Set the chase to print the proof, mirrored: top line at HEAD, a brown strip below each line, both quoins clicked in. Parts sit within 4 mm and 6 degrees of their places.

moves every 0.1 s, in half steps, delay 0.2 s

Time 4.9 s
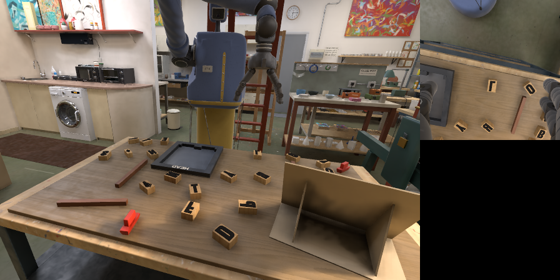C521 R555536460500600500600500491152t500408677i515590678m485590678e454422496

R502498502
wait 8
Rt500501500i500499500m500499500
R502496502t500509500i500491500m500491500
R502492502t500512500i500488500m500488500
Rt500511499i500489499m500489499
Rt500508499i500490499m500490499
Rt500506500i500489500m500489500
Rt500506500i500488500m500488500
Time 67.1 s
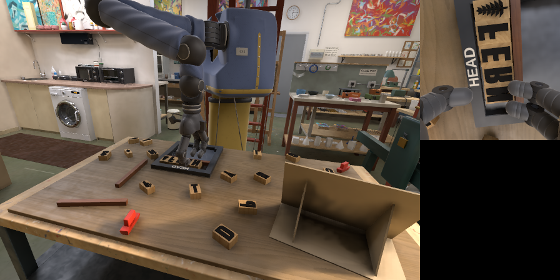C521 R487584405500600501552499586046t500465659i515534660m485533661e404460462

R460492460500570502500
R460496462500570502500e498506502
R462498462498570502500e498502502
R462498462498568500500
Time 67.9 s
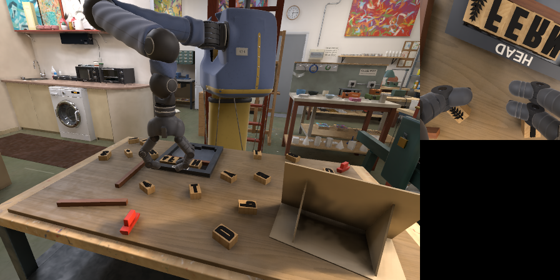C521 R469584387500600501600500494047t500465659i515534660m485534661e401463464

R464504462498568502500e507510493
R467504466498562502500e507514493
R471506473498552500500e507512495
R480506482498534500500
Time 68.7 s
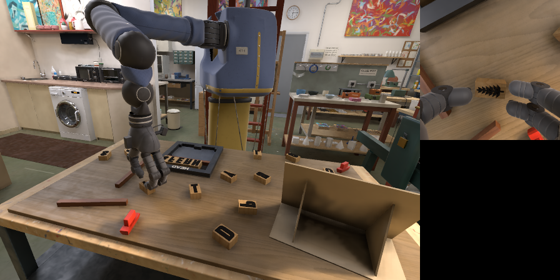C521 R457588375500600501573501432047t500465659i515534660m485534661e403467462

hold
hold
R502500502
R504506502500502500500
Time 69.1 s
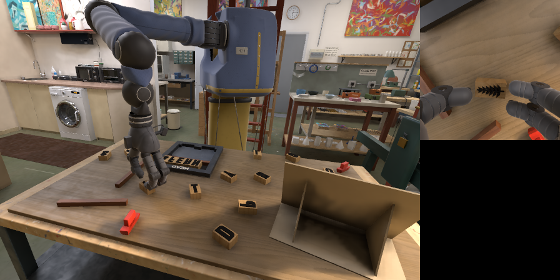C521 R457588375500600500573500432047t500465659i515534660m485534661e403467463

R504510504
R502508504t500503500i500496500m500495500
R500504502i500495500
R502502502i500495500m500494500
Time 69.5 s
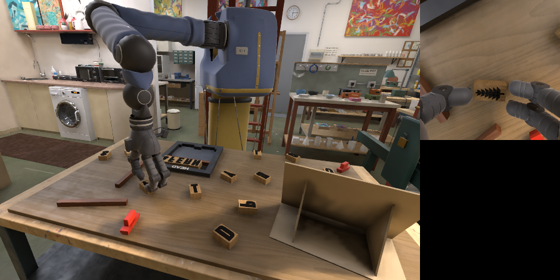C521 R457590375500600500573500431045t500465659i515533660m485533661e403468462

Rt500502499i500500499m500499499
Rt500505498i500498499m500498499
Rt500509497i500495498m500494498
Rt500512495i500491497m500490496
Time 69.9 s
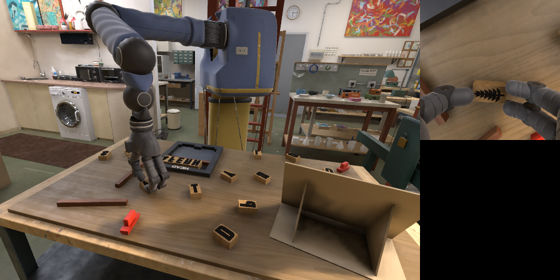C521 R457591375500600500573500431040t500468659i515530660m485530660e403468462

hold
R502496502t500512495
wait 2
R502486504500498500500
R505478507500494500500
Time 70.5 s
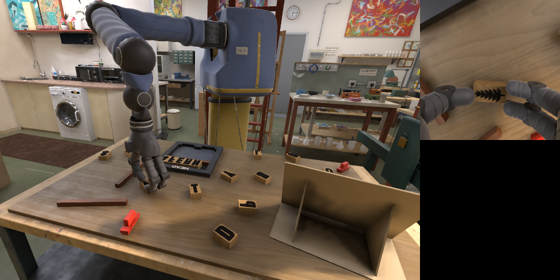C521 R457591375500600500573500431039t500468659i515530660m485530660e403468462

R518476516500478500500
R531478527500458500500
R543478535500442500500
R550478539500434500500e504484496
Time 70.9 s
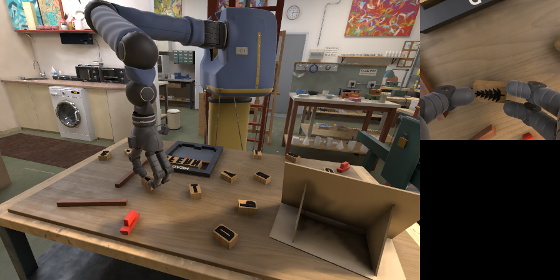C521 R461587378500600500584500445039t500468659i515530660m485530660e402466463

R554480540500430500500e509482493
R552480542502430500500e511486491
R552480542502430500500e511490491
R552482542502430500500e507490493
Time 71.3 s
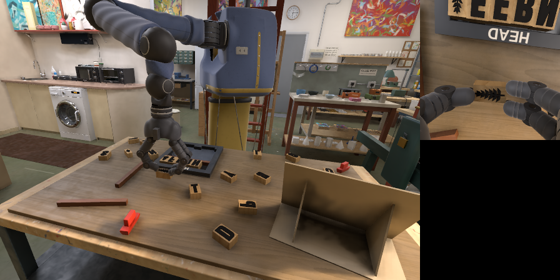C521 R472583386500600500600500495039t500468659i515530660m485530660e403462463

R552482542500430498500e507488495
R552484542500430498500
R552488542502430500500
R552492540502430500500
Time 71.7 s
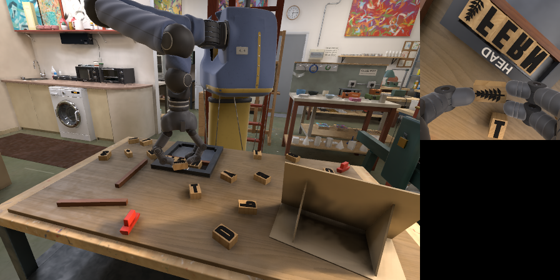C521 R483580395500600499588500547039t500468659i515530660m485530660e404459461

R552498540502432500500e516494486
R550502541500432500500e518492486
R546506539500438500500e518496486
R539508532502448498500
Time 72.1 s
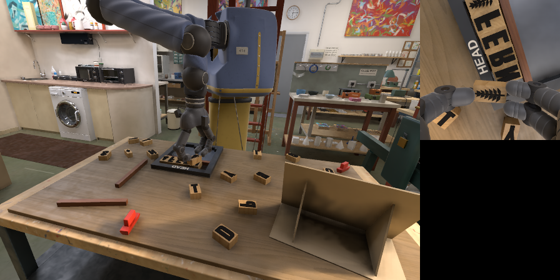C521 R494580404499600499551501586039t500468659i515530660m485530660e408457458

R526510521502466498500
R513510511500482500500
R505504507
hold
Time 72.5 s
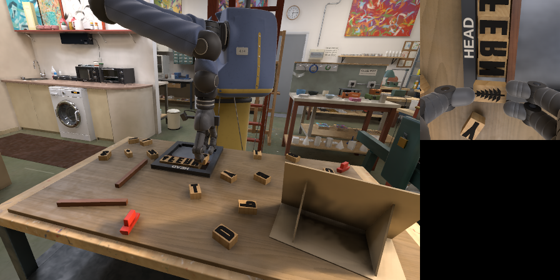C521 R500583408500600500525500597039t500468659i515530660m485530660e411458456

hold
hold
R502500502500500500500
R502506504500498502500
R500508504
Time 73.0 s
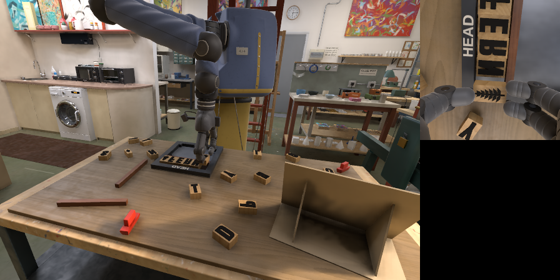C521 R500583408500600500525500597039t500468659i515530660m485530660e411458455

R500508502
R498506504
R498502504
R498504504
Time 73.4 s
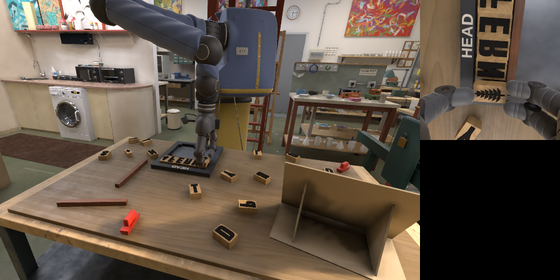C521 R500585409499600500524500597039t500468659i515530660m485530660e412459455

R500508502
R502510502502500500500
R502510502504500500500
R502508500504500500500
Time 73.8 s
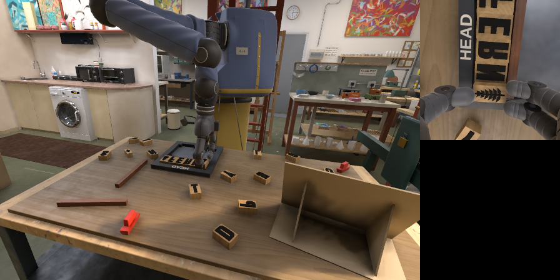C521 R499587409499600501524500597039t500468659i515530660m485530660e412460455

R502506500504500502500t500510496i500493498m500492498
Rt500503498i500497499m500497499
Rt500499500i500501500m500501500
Rt500497500i500502500m500502500
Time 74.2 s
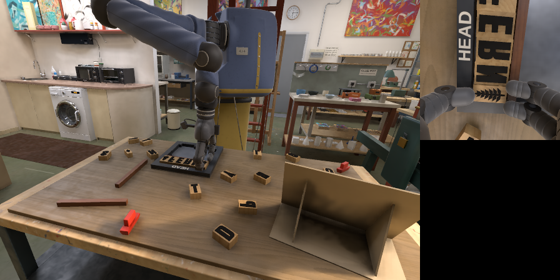C521 R499590408498600503524497597039t500468659i515530660m485530661e414461453

Ri500503500m500503500
Ri500502500
hold
hold
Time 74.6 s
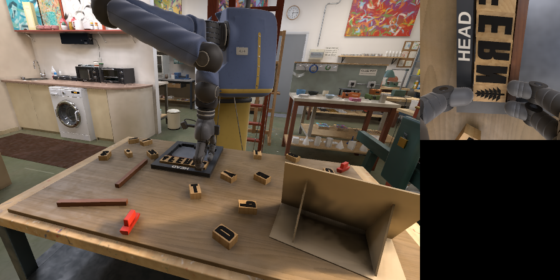C521 R499589408498600503524497597044t500466659i515532660m485532661e414461453

Rt500501499
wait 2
R500486502
R494476497
R470474483496496498500e474488521
R443478466494492495500t500505500i500496500m500495499e458490534
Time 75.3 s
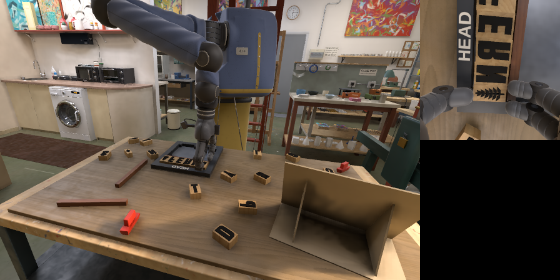C521 R499588408498600503524497597044t500466658i515532660m485533661e413460454

R422484454496492498500t500513500i500488500m500487499e456496536
R413490445498490500500i500488500e469500527
R410496440498490500500t500499500i500500499m500500499e471502525
R410496438498490500500t500501498i500498498m500499499e480502518
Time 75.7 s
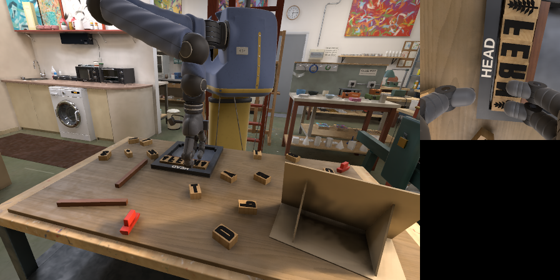C521 R485584400500600501519499598028t500475659i515526660m485525660e405458461

R410500440498490502500t500499500i500496500m500496500e489500511
R410502442498490502500t500503501i500496501m500496501
R408502442500490502500t500504501i500496501m500496501
R408502442500490502500t500503499i500498499m500499499
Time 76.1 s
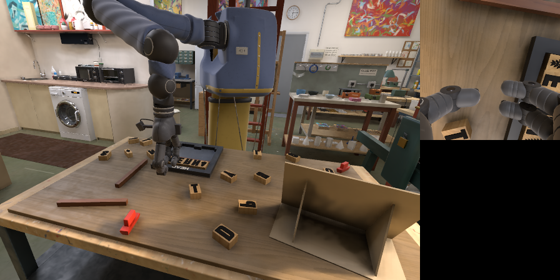C521 R465585386500600500511500599023t500476658i515521659m485521659e401458465

R410504442498490502500t500507497i500495498m500495498
R410504442498490502500t500500499i500499500m500499500e511502489
R408504442498490502500t500503499i500496499m500496499e520500480
R412502440498490502500t500498502i500502501m500502501
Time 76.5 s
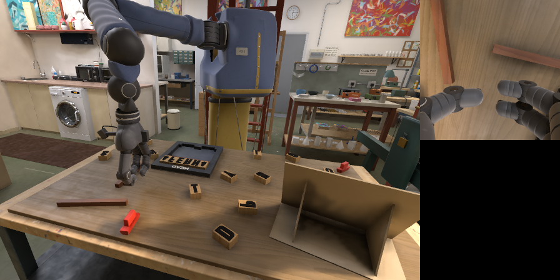C521 R444586372501600501503499600013t500482657i515517659m485517659e402459464

R421504447498492502500
R434506457498492502500m500502501
R457506473
R479504488498498502500
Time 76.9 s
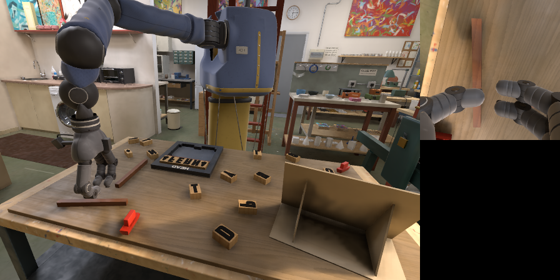C521 R425588360501600501496499600016t500480658i515518660m485518659e407460459

R494500497
hold
hold
hold
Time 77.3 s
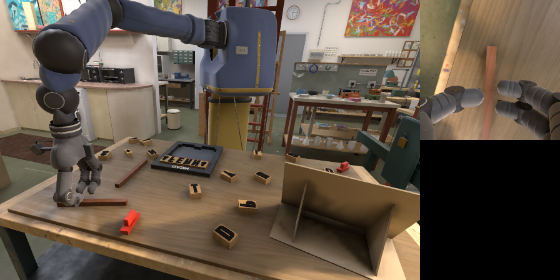C521 R420589356500600500494500600016t500480659i515519660m485518660e408461458

R502498502
hold
R504498502
hold
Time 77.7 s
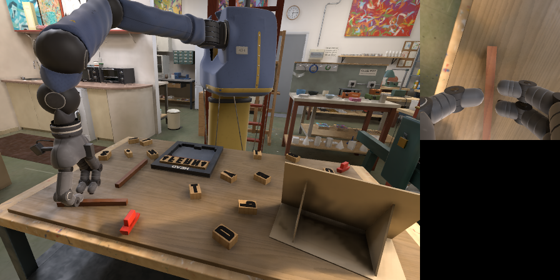C521 R420590356500600500494500600016t500480659i515519660m485518660e408461458

hold
hold
R498502502
R496508502
R498510504
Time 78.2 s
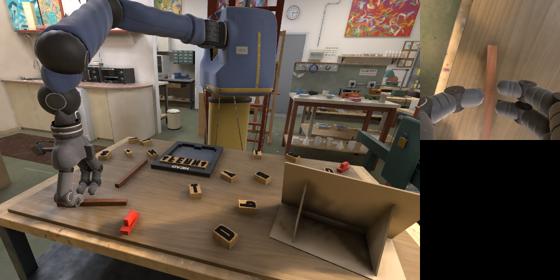C521 R420590356500600500494500600016t500480659i515519660m485518660e408461458

R502508504t500505500i500496500m500496500
R502504504t500506500m500495500
R502500502i500495500
Rt500504500i500495500m500495500
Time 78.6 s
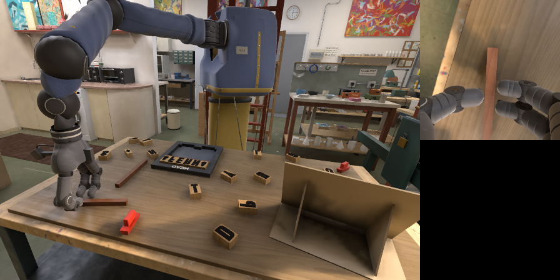C521 R420593356500600500494500600012t500482659i515517660m485517660e408463458

Rt500498500i500499500m500500501
Rt500501498i500499499m500498499
Rt500502498i500499499m500498498
R502496504t500503498i500498499m500497498
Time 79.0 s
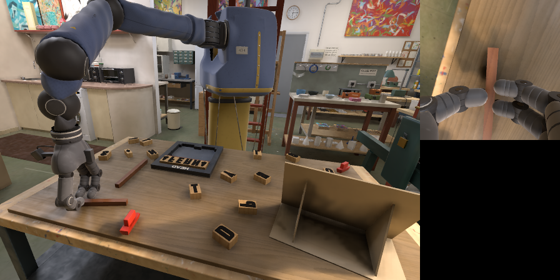C521 R420593356500600500494500600007t500484659i515514660m485514661e408463458

Rt500503499m500497499
hold
R502496502i500497499
Rt500504498m500497499
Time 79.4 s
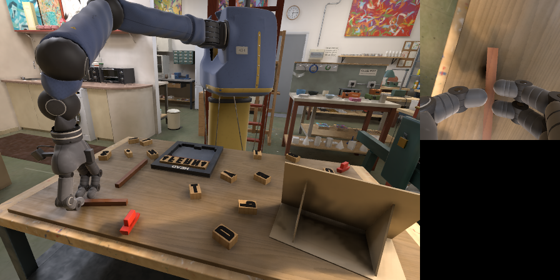C521 R420593356500600500494500600007t500485659i515514660m485514660e408463458

hold
R502492504t500505497i500496498m500496498
R504482504
R509474511500502500500t500506497i500495498m500495498
R528468535500504500500
R550468562500508500500t500507496m500494498
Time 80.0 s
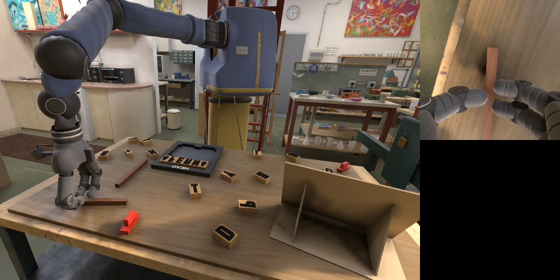C521 R420591356500600500494500600007t500485659i515514660m485514660e407462459

R566470583500510500500t500508495i500494497
R577472595500512500500
R582480599502512498500e464496538
R582486599502512498500e473496529
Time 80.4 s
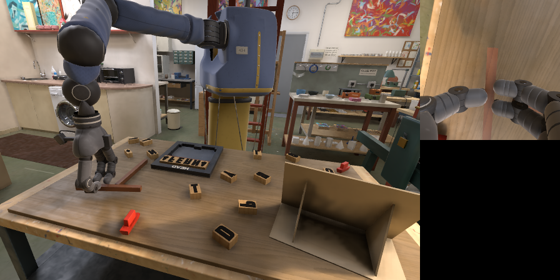C521 R431585370499600499500501600007t500485659i515514660m485513660e396459469

R582488599502512498500
R582488599502512498500
R582492601504512498500
R582492599502512498500e491500511
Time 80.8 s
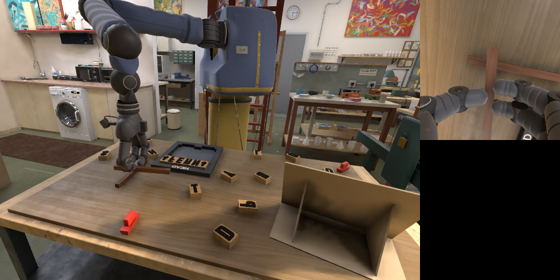C521 R449582392499600499510502600007t500485659i515514660m485513660e390458477

R582496599502512498500
R580500599502512498500
R573506588502512498500
R563512575502510498500
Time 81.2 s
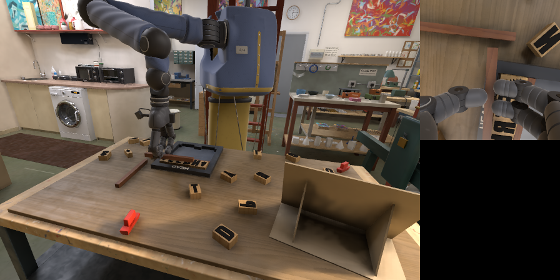C521 R466581413500600499519501598007t500485659i515514660m485513660e388459479

R541514551
R521512528502502500500
R509506513
R503500506502500498500
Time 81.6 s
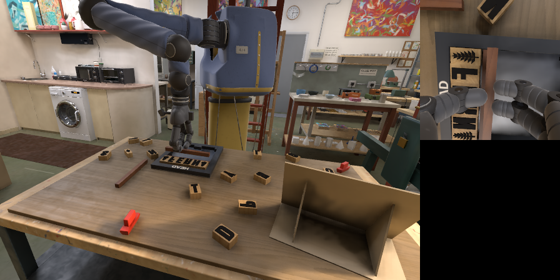C521 R477584426500600499525501597007t500485659i515514660m485513660e390461476

hold
hold
hold
hold
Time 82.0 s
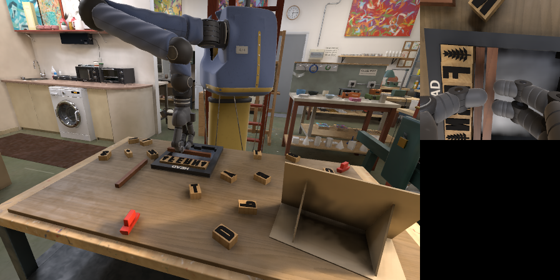C521 R478585428500600500525500597007t500485659i515514660m485513660e390461476

R500500502502500504500e513496487
R498504502501500508500e518494480
R500508502501500508500
R504512502501500506500
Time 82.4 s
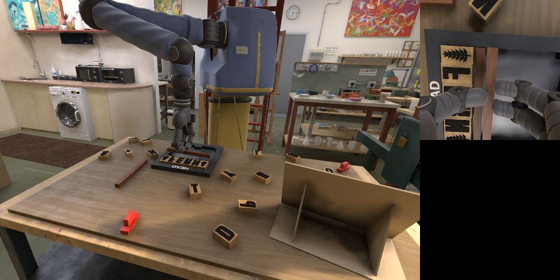C521 R478586427497600501525500597007t500485659i515514660m485513660e392460474

R508508503
R510500501
R506502501498500496500
R502506502497500492500
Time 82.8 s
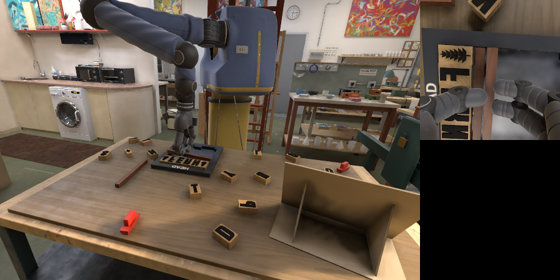C521 R478588427495600502525500597007t500485659i515514660m485513660e395460471

R500504502497500492500
R498502502497500494500
R498500496
R499498492
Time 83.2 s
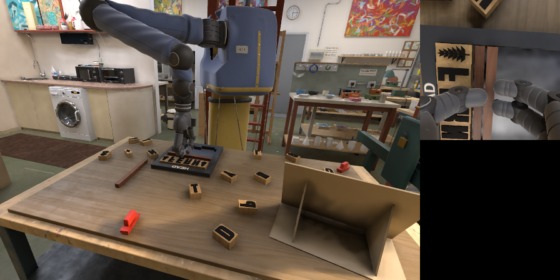C521 R478589427500600500525500597006t500485659i515514660m485513661e391462475

R499496492
R499496494
hold
hold
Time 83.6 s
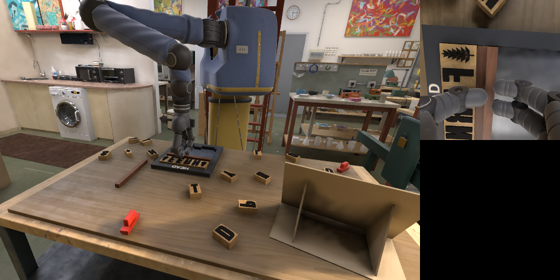C521 R478589425500600499525500597006t500485659i515514660m485513661e391462475

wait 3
R500496502
hold
R500496504
hold
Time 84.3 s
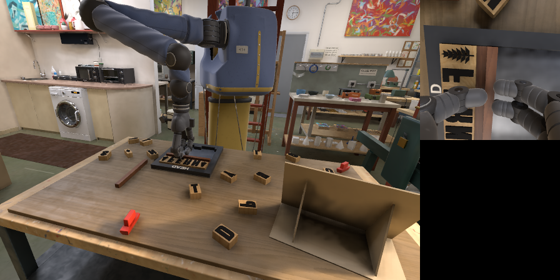C521 R478589425500600499525501597006t500485659i515514660m485514661e391462475

hold
R503496512e495514508
R506496523e495514508
R507498533
